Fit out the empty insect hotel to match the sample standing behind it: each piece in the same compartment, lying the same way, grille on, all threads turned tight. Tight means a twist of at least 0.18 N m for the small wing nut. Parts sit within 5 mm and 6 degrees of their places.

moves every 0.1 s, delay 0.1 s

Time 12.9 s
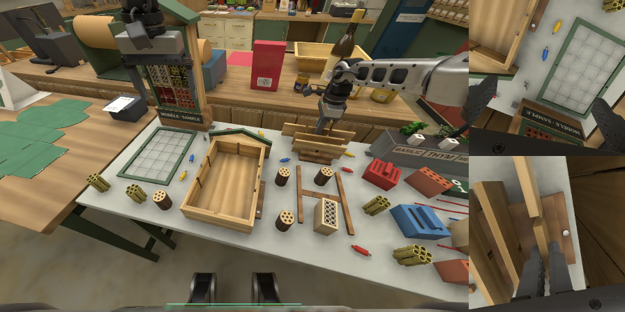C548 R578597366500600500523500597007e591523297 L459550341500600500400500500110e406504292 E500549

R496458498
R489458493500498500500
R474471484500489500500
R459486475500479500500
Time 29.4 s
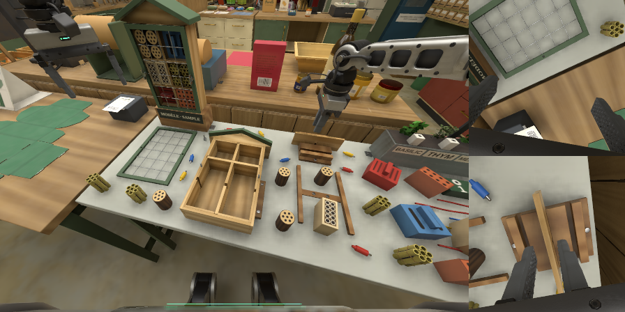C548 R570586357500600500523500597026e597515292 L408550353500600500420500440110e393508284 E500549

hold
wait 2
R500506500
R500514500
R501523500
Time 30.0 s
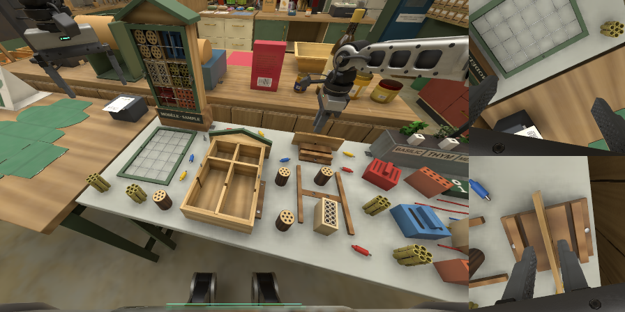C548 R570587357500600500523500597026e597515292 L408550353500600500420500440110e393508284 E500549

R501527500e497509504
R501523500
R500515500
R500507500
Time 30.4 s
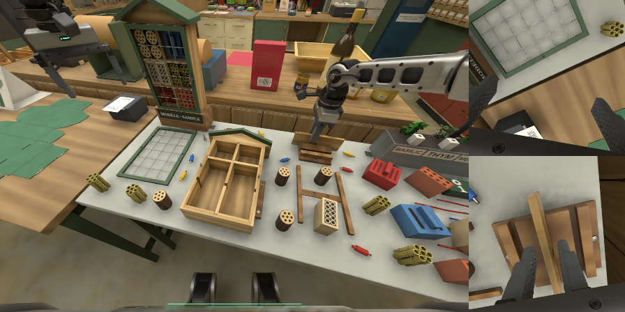C548 R570597357500600500523500597026e596519294 L408550353500600500420500440110e393508284 E500549

hold
hold
R500500500500500500474
hold
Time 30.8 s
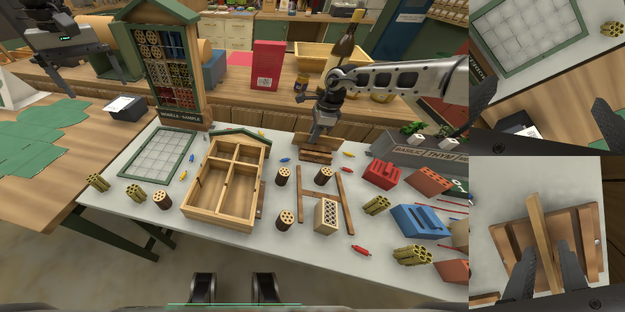C548 R570599357500600500523500597026e596520294 L408550353500600500420500440110e393508284 E500549

hold
hold
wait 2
R500495500 L502503495
R500488500 L504508489500500500460
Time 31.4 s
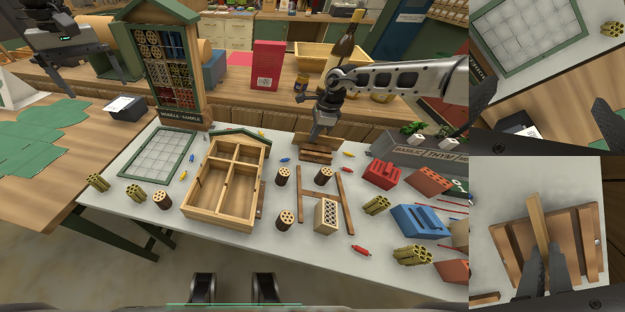C548 R570599357500600500523500597007e596520294 L408550353500600500420500440110e393508284 E500549

R500477500 L508515479500499500460
R499468499 L512521469500499500460
R493462495 L515527460500499500480
R484463490 L518532454500498500500
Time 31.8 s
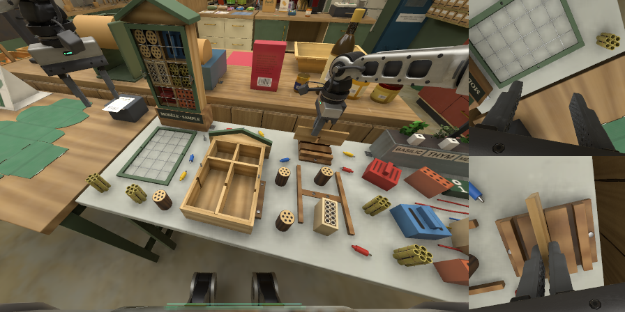C548 R570590357500600500523500597007e597516293 L412556344500600500421500439052e387511277 E500549

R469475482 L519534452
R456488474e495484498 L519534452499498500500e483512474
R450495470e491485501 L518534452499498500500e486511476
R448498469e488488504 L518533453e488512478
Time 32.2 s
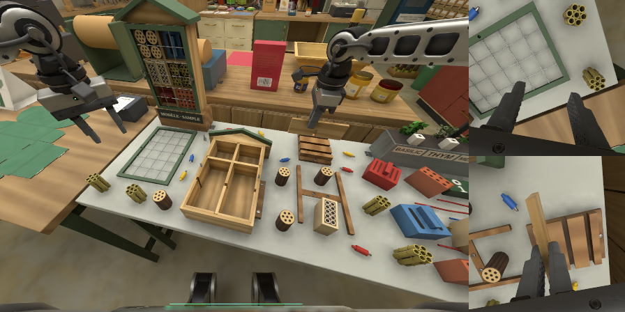C548 R557579350500600500523500597007e596508291 L420570324499600500422500437050e378517266 E500549

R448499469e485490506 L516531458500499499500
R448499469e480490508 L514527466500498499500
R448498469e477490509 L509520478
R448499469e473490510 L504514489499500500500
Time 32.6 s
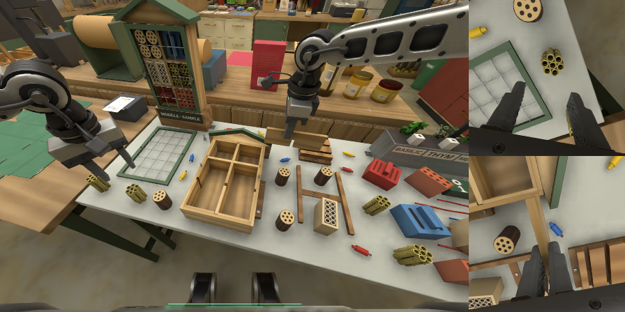C548 R535578336500600500523500597007e590503293 L427583306500600501424500435050e373522258 E500549

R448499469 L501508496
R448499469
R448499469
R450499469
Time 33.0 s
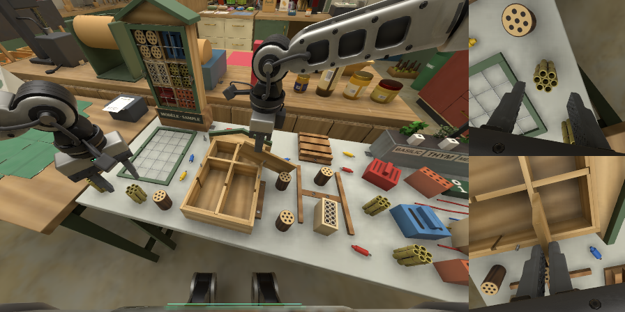C548 R513577323500600500523500597007e576499298 L428587303500600500424500435050e373523257 E500549

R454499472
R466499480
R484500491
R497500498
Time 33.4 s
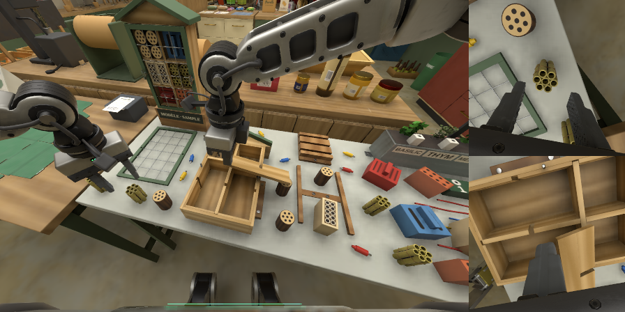C548 R494577311500600500523500597000e561498300 L428587303500600500424500435050e373523257 E500549

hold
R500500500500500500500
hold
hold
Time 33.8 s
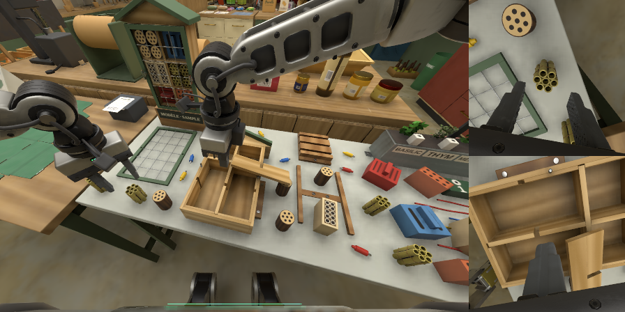C548 R493577310500600500523500597000e560498300 L428587303500600500424500435050e373523257 E500549

hold
R504501502499500501540
R509502505497500502540
R516503509495501505540
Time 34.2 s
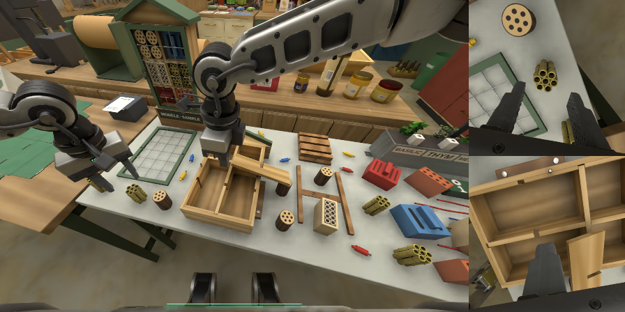C548 R493577311500600500523500597000e561498300 L428587303500600500424500435050e373523257 E500549

R522504512492501508540
R525504514490501509536
R526504514490502510500
R525505514490502510500
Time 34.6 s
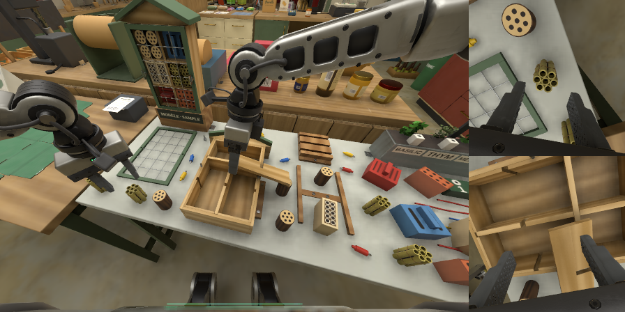C548 R502579316489599489524514596076e574505301 L428587303500600500424500435050e373523257 E500549

R523507513491501509500
R515513507493501506500
R506518501496501503500
R500519498
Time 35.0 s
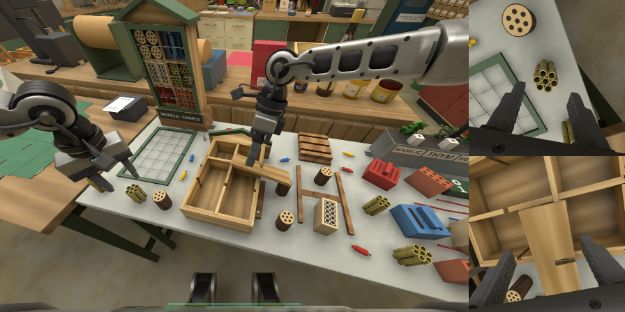C548 R511582320476594476523529593076e585514299 L428587303500600500424500435050e373523257 E500549

R497517496500500501500
R496514496
R497510498
R498505499
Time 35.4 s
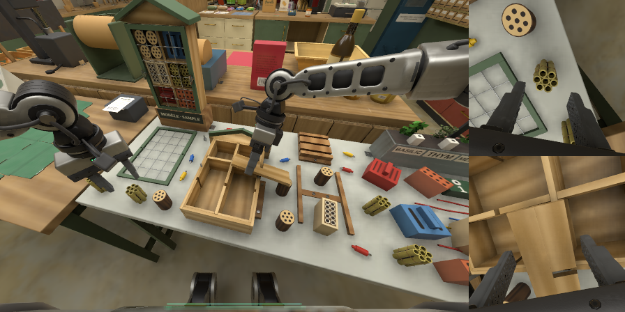C548 R510589319475594475523531592076e585518300 L428587303500600500424500435050e373523257 E500549

hold
hold
R500500500500500500473
hold
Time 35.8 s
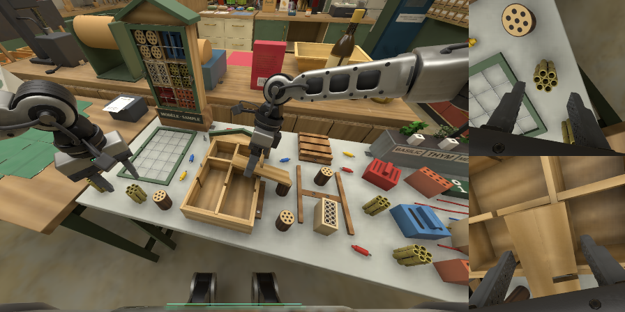C548 R510591319475594475523531592076e585519300 L428587303500600500424500435050e373523257 E500549

hold
hold
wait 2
R500494500500500500490 L505498500501501499490
R500488500 L512494501502503497500
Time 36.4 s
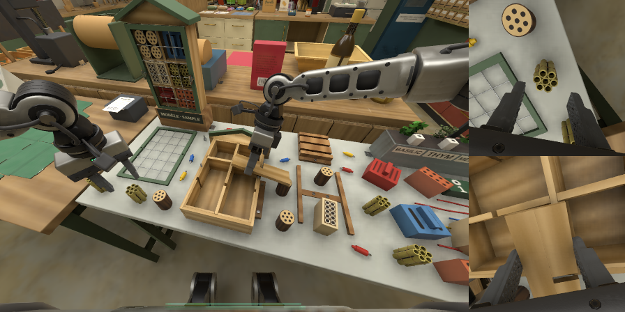C548 R510591319475594475523531592057e585519300 L428587303500600500424500435050e373523257 E500549

R500480499499502500500e499487498 L522489501504507494500
R498475499498505500500 L532484502507510491500
R496478498494515500500 L540481502508513488500
R495485498490524501500 L544479503509515486500
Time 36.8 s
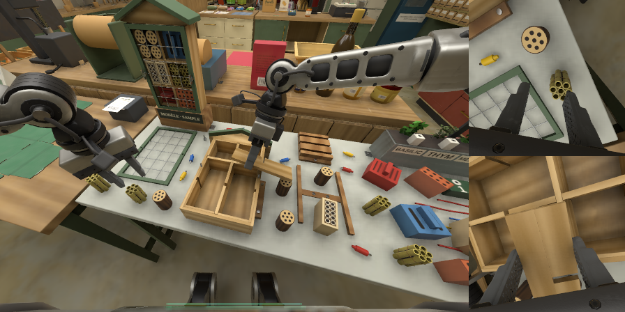C548 R509583319474593475526532591057e585514299 L437583304509599506418510443040e374522259 E500549

R494490498488528502500 L545478502508516484500
R493491498488529503500 L545478501507516483500
R492492498489530505500 L544478500507516482500e504496507
R492493499490530506500 L543478500506516482500e505496509
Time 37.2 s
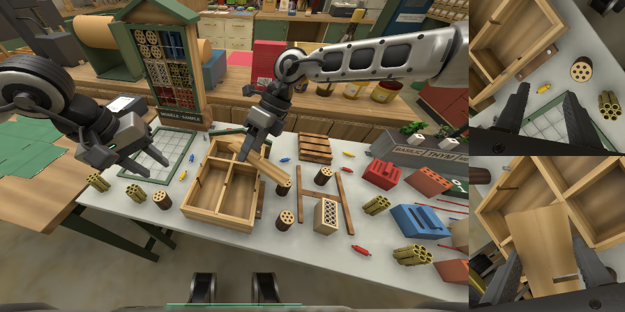C548 R507578318461588473557546568057e589513297 L456573305533594513413535466040e375521262 E500549

R493493500491529508500 L544477500504517482500e507497514
R492493500492529509500 L545477500503516482500
R491493500492529509500 L542478499502514484500
R491492500493527509500e513492488 L536480498501511486500
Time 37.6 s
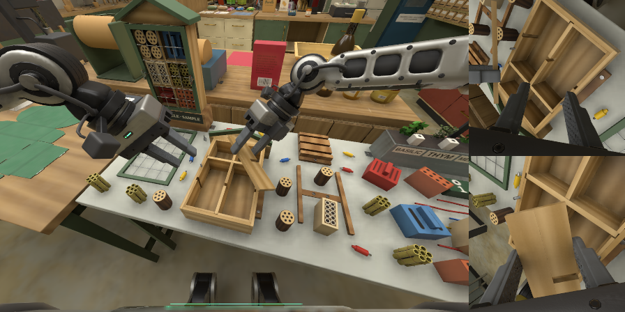C548 R503575318442579483574561530057e596513292 L475563305559581508420559490040e379519268 E500549

R493493500496521508500 L526486499501507490500
R495495500498515506500 L516491500500504495500
R497497500499508503500 L507496500500502498500
hold
